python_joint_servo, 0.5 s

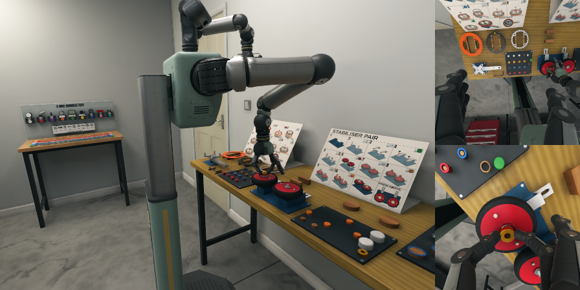R joints 95 20 -120 127 -66 -16 -147, 353 -93 105, 5 -2 -100, 94 -35 5, 20, tips 0 -20 144, 23 78 145, 0 18 146, -23 78 145. L joints -19 146 51 110 -82 54 -120, 431 226 529, 0 0 -100, 0 -100 0, 126, tips 0 76 145, 23 -74 147, 0 -74 147, -23 -74 147. Torso joints 870. Base. Camera -208 -980 495, 34 91 -24, 93 -36 -3
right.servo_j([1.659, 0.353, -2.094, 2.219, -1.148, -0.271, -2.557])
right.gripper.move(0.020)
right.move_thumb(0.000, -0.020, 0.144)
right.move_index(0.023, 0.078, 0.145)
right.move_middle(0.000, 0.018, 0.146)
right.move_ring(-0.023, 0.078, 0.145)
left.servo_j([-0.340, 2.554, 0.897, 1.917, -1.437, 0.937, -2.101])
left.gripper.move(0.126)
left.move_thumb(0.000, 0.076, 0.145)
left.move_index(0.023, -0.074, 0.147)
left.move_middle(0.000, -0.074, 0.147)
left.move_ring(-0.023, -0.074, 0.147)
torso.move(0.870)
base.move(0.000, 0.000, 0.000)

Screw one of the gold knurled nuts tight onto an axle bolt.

right.servo_j([1.590, 0.351, -2.015, 2.167, -1.254, -0.234, -1.605])
right.gripper.move(0.005)
right.move_thumb(0.000, -0.010, 0.141)
right.move_index(0.023, 0.079, 0.145)
right.move_middle(0.000, 0.002, 0.141)
left.servo_j([-0.343, 2.551, 0.898, 1.922, -1.433, 0.933, -2.096])
torso.move(0.871)
